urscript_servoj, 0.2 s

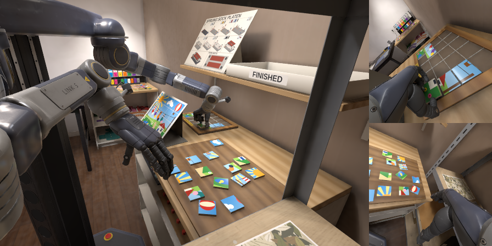R joints 32 77 -95 136 41 -103 98, 343 -80 174, 0 0 -100, 100 0 0, 96, tips 15 -12 123, 21 106 124, 4 106 125, -13 107 122, -28 104 102. L joints 71 69 -100 71 46 -100 134, 386 539 27, 0 0 -100, 62 -79 0, 29, tips 16 -17 107, 16 -76 108, 6 -45 65, -10 -42 57, -21 -41 52. Torso joints 623. Base. Camera 535 -444 458, -23 89 -39, 97 26 1
servoj([0.5523, 1.3487, -1.6643, 2.3686, 0.7075, -1.7926, 1.7114]) # right
rq_move(0) # right
set_thumb([0.015, -0.012, 0.123]) # right
set_index([0.021, 0.106, 0.124]) # right
set_middle([0.004, 0.106, 0.125]) # right
set_ring([-0.013, 0.107, 0.122]) # right
set_little([-0.028, 0.104, 0.102]) # right
servoj([1.2357, 1.2097, -1.7505, 1.2452, 0.8067, -1.7498, 2.3445]) # left
rq_move(179) # left
set_thumb([0.016, -0.017, 0.107]) # left
set_index([0.016, -0.076, 0.108]) # left
set_middle([0.006, -0.045, 0.065]) # left
set_ring([-0.010, -0.042, 0.057]) # left
set_little([-0.021, -0.041, 0.052]) # left
set_torso([0.623])
set_base([0.000, 0.000, 0.0000])

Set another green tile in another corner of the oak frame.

servoj([1.2337, 1.1969, -1.7558, 1.2293, 0.7968, -1.7351, 2.3427]) # left
rq_move(219) # left
set_thumb([0.016, -0.022, 0.106]) # left
set_index([0.017, -0.071, 0.107]) # left
set_ring([-0.010, -0.041, 0.058]) # left
set_little([-0.021, -0.041, 0.053]) # left
set_base([0.000, 0.000, 0.0001])
